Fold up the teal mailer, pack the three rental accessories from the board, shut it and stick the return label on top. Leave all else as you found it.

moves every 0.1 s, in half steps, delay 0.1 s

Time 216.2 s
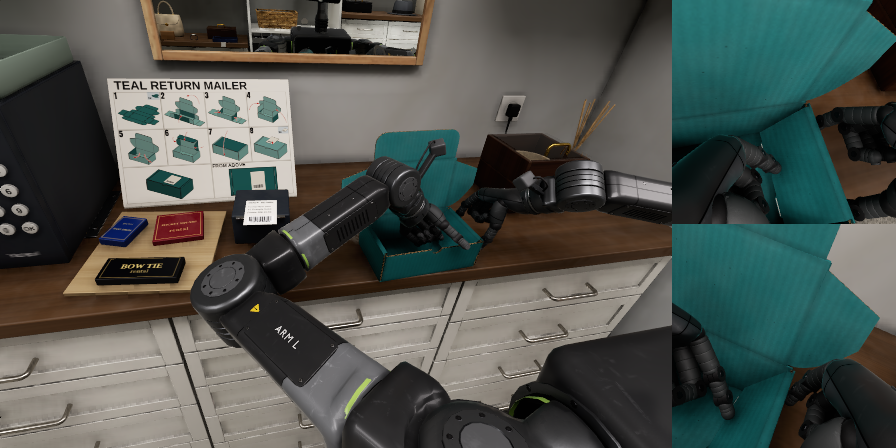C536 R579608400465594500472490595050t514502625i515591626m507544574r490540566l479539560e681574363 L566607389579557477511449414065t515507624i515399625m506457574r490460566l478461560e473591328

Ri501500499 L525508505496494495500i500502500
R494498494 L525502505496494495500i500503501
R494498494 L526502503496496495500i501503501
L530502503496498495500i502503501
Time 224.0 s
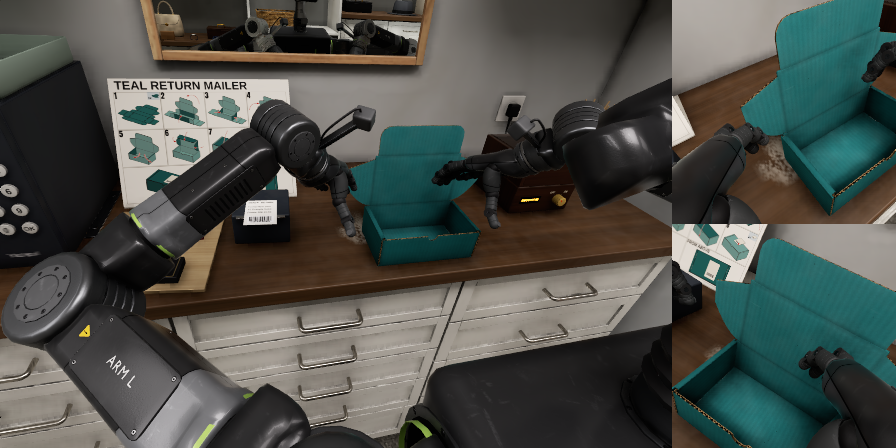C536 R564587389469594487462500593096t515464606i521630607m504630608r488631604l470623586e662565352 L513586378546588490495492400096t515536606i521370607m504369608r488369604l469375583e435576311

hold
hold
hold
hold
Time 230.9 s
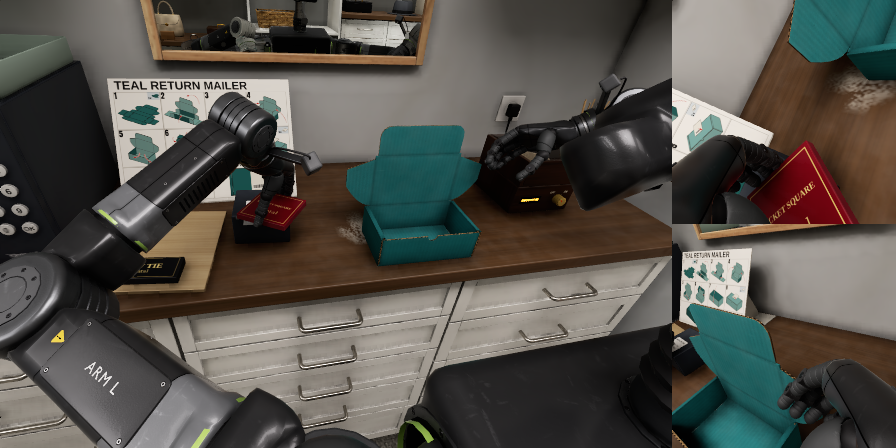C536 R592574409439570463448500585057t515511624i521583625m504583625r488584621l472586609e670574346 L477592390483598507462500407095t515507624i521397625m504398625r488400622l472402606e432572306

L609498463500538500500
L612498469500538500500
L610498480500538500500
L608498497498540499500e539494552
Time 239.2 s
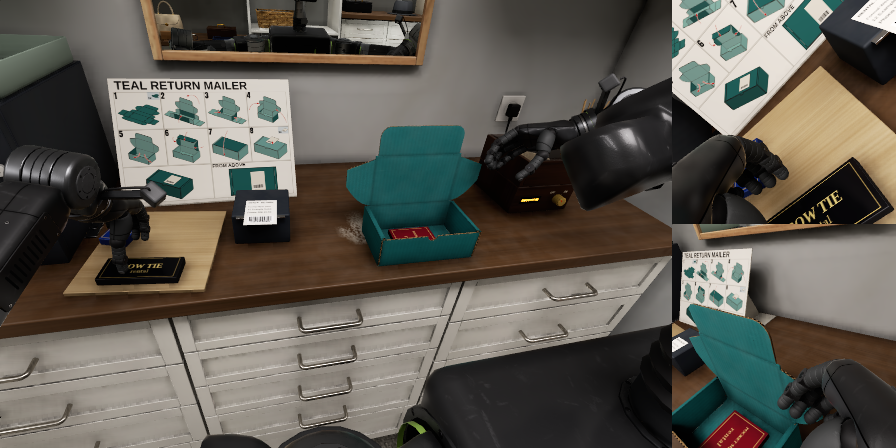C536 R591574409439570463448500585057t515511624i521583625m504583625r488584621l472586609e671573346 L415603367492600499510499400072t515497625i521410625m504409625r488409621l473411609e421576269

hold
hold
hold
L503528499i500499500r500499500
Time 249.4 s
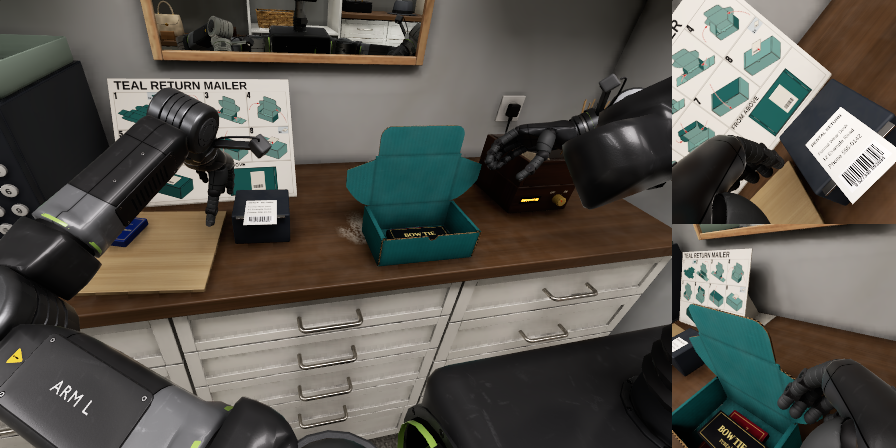C536 R591574409439570463448500585057t515511624i521583625m504583625r488584621l472586609e671573345 L443592392488599500498500400096t515511623i521396625m504396626r487394622l473400605e427569296

L385500515501506503500
L385498515502506501500
L388502515502506501500e507494520
L389510513501506503500e510494522
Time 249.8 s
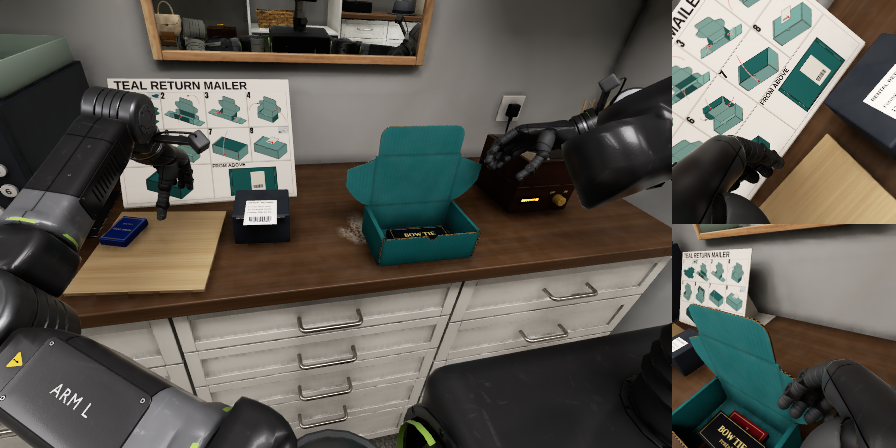C536 R591574409439570463448500585057t515511624i521583625m504583625r488584621l472586609e671573345 L423593395487599500494500400096t515511623i521396625m504396626r487394622l473400605e428570297

L391522510501506503500
L397540504501506503500
L400554498501504503500
L424550496501504503500
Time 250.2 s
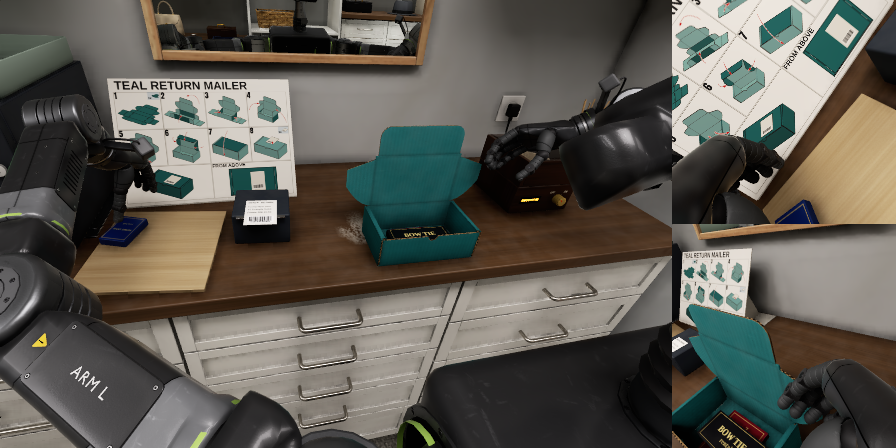C536 R591574409439570463448500585057t515511624i521583625m504583625r488584621l472586609e671573345 L403598397487599501490500400096t515511623i521396625m504396626r487394622l473400605e430570302

L459528495
hold
hold
hold
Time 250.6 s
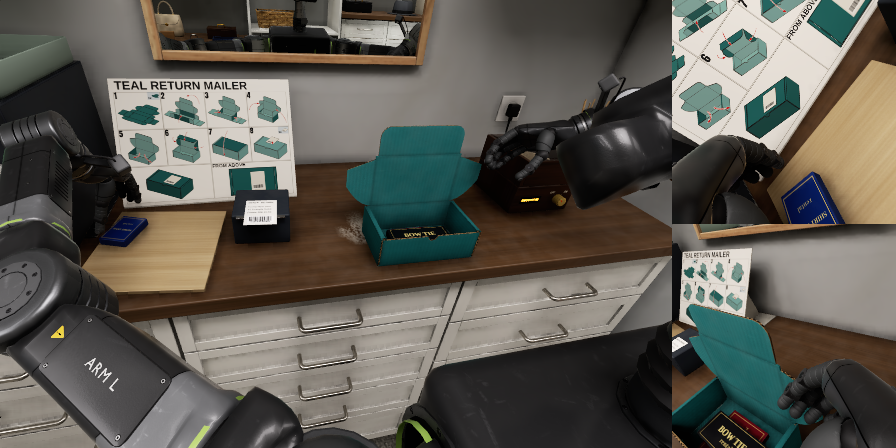C536 R591574409439570463448500585057t515511624i521583625m504583625r488584621l472586609e671573345 L395604397486599501489500401096t515511623i521396625m504396626r487394622l473400605e432571306

L499528502
L497556505
L498566503
L500548500
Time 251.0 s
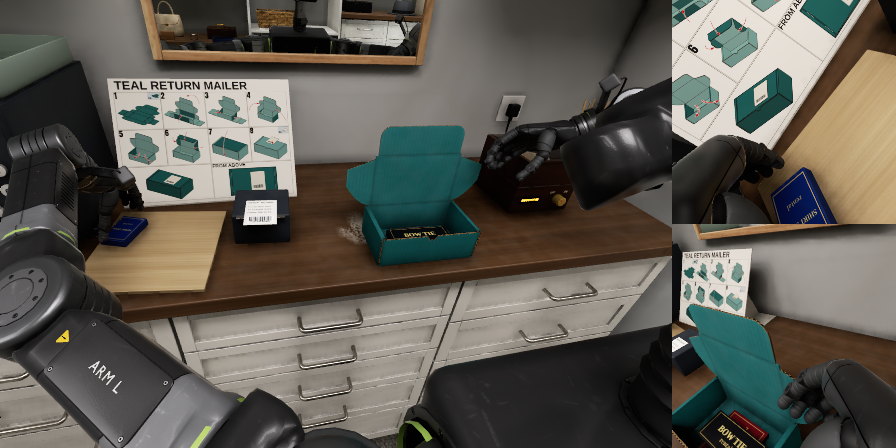C536 R591574409439570463448500585057t515511624i521583625m504583625r488584621l472586609e671573345 L394611397486599501489500401096t515511623i521396625m504396626r487394622l473400605e432574306

L500526496
hold
hold
hold
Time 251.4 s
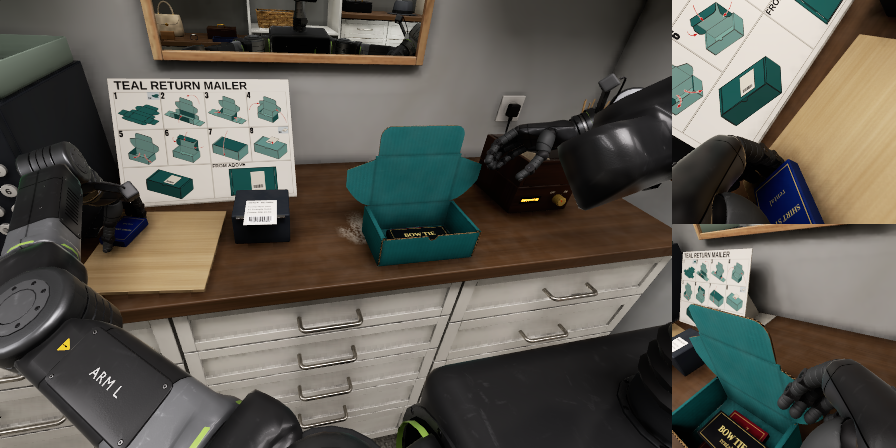C536 R591574409439570463448500585057t515511624i521583625m504583625r488584621l472586609e671573345 L394616397486599501489500401096t515511623i521396625m504396626r487394622l473400605e432577305

Lt500497501i500508501m500505500r500505500l499505503
Lt500491501i500514501m500510500r500510500
R501498498 Lt500490501m500511500r500511500
Lt500489500i500505500m500505500r500510500l500503501
Lt500502500i500499500m500505500r500504500
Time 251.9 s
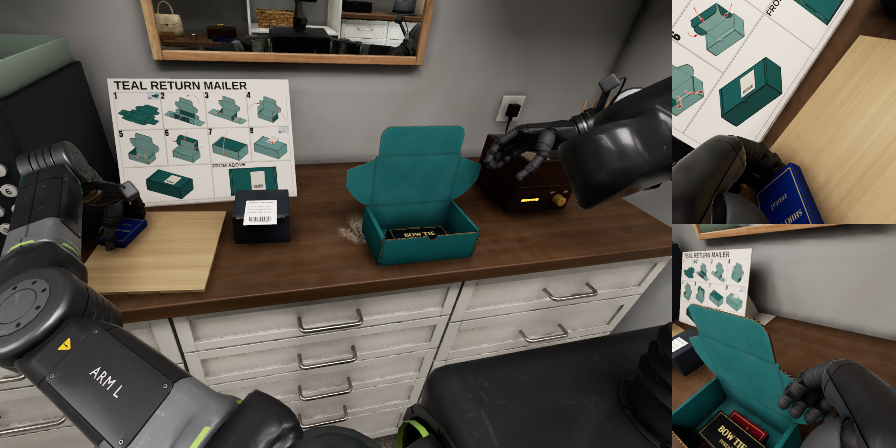C536 R591574409439570463448500585057t515511624i521583625m504583625r488584621l472586609e671573345 L394616397486599501489500401084t515504625i521406625m504405626r487404622l472405607e432577305

Lt500495501i500504501m500501500r500499500l501504501
Lt499485502i500509501m500503500r501501500
Lt500474502i500513501m500504500
L501492498t500476501i500514501m500506500r500503500
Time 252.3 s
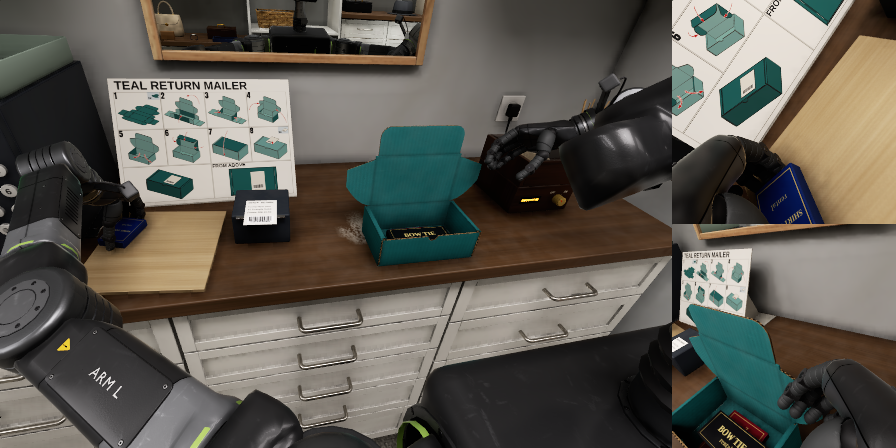C536 R591574409439570463448500585057t515511624i521583625m504583625r488584621l472586609e671573345 L394616397486599502489500401082t515503625i521406626m504406626r487405622l473409608e432577305

L501482498m500507500
L503454499i500515500
L503420499r500504500
L503416499
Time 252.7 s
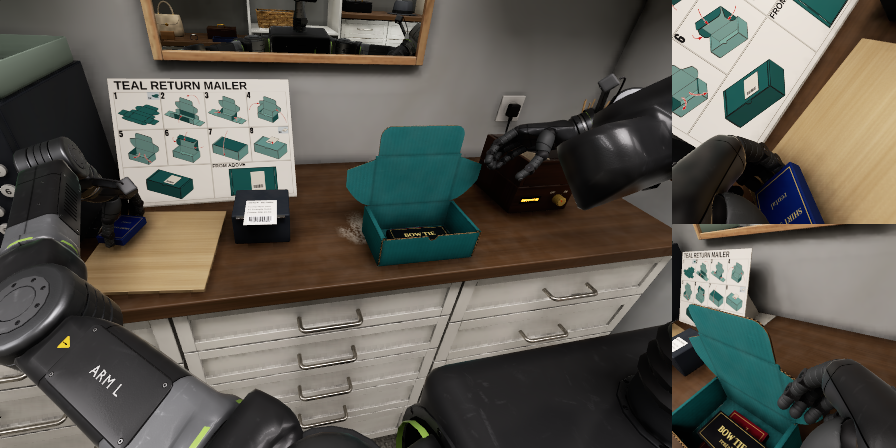C536 R591574409439570463448500585057t515511624i521583625m504583625r488584621l472586609e671573345 L394613397486599501489500401080t516501625i521406626m504406626r487405622l473410608e432576306

L504448498
L502484497
hold
hold
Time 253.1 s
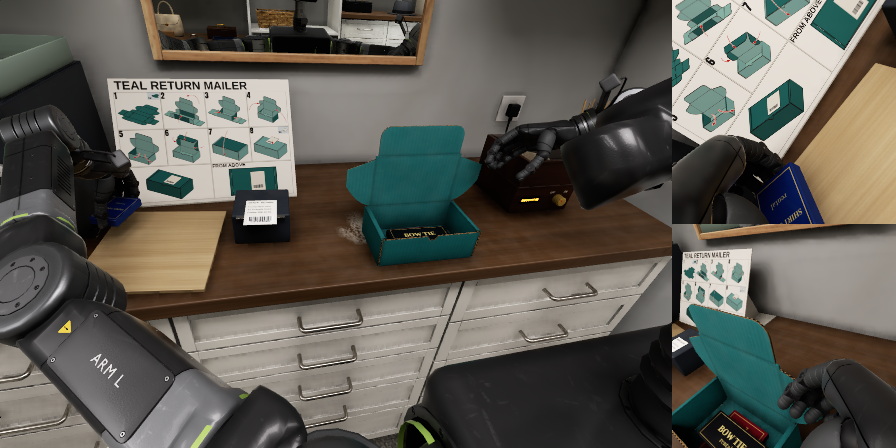C536 R591574409439570463448500585057t515511624i521583625m504583625r488584621l472586609e671573345 L394602397486599501489500401080t516501625i521407625m504406626r487406622l473410608e433571308

L539472499500508500500e493490484
L579448499500518500500e487486474
L606442496502524501500e482490467
L612454490500524500500e486496469
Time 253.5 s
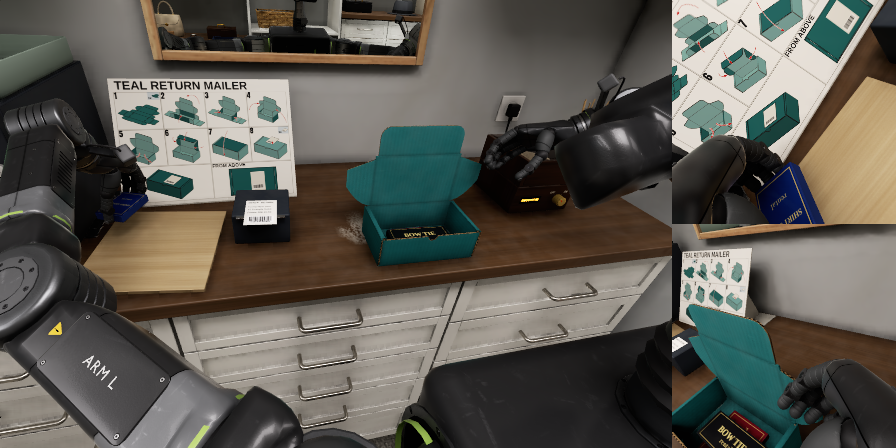C536 R591574409439570463448500585057t515511624i521583625m504583625r488584621l472586609e671573345 L401598398486599502484500401080t516501625i521407625m504406626r487406622l473410608e432569305

L615474485501524498500
L617486481499526497500
L618496479498526499500
L618496479498526499500
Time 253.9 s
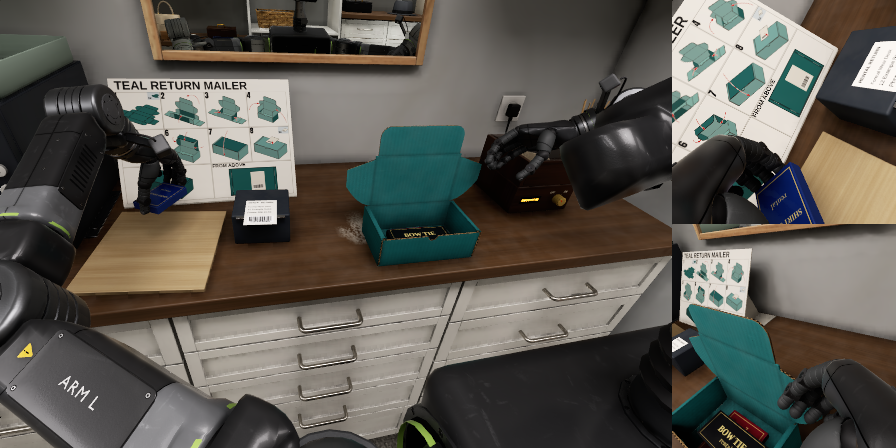C536 R591574409439570463448500585057t515511624i521583625m504583625r488584621l472586609e671573345 L423592395486599505468500405080t516501625i521407625m504406626r487406622l473410608e428570299

L619498478501526498500
L619496476501526498500e498502496
L617496477500526500500e501498503
L618496479498526499500t499478501i499514501m501506500e506498513
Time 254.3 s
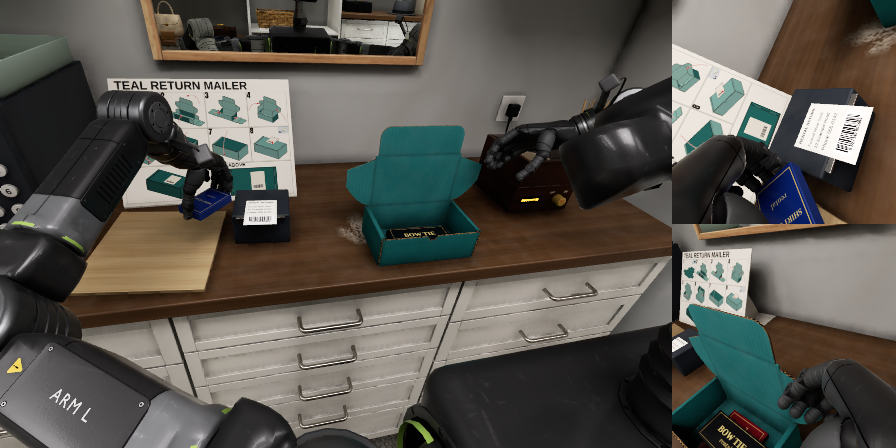C536 R591574409439570463448500585057t515511624i521583625m504583625r488584621l472586609e671573346 L445592391487599507452500412080t516501625i521407625m504406626r487406622l473410608e427571296

L618496479499526497500e508500518
L618496479499524497500
L616498478500524500500
L618494479500526500500
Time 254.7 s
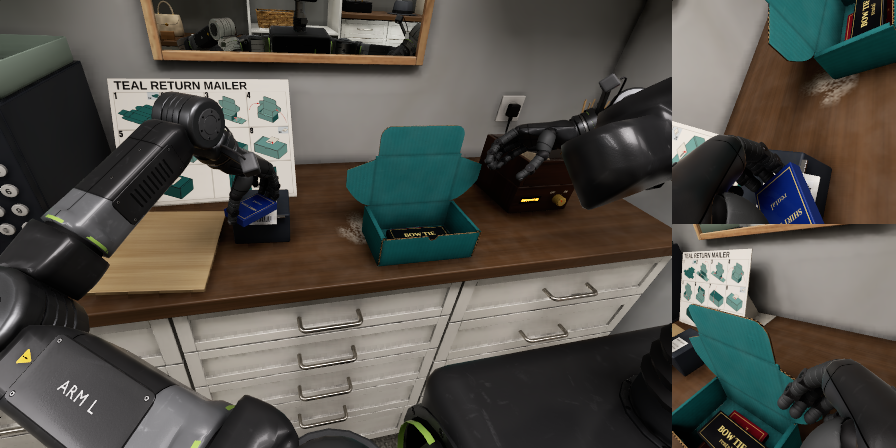C536 R591574409439570463448500585057t515511624i521583625m504583625r488584621l472586609e671573346 L468592387489599509438500422080t515501625i521407625m504406626r487406621l473410608e428571299

L616496478500526500500
L616496478501526498500e525492542
L616498486501526498500
L617496493500526500500
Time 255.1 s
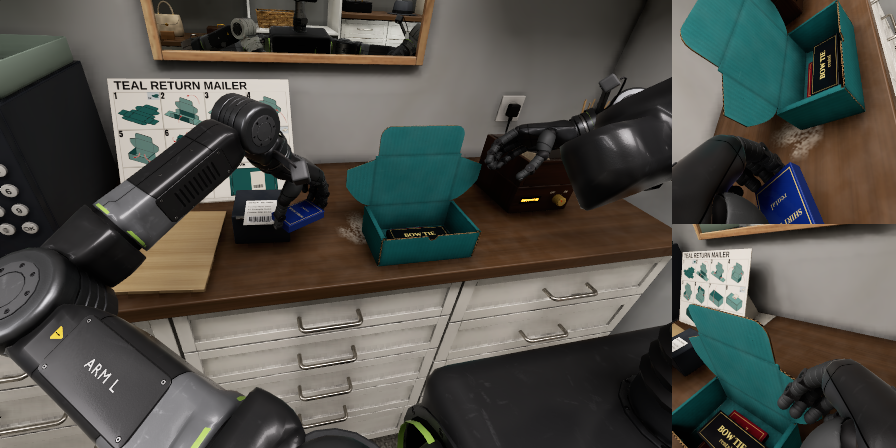C536 R592574409439570463448500585057t515511624i521583625m504583625r488584621l472586609e671573346 L491591384490599511425500434080t515501625i521407625m504406626r487406621l473410608e432571306

L615500508498526499500
L614502521498528499500
L614502530501528498500e571498577
L612502529501528498500e573492569
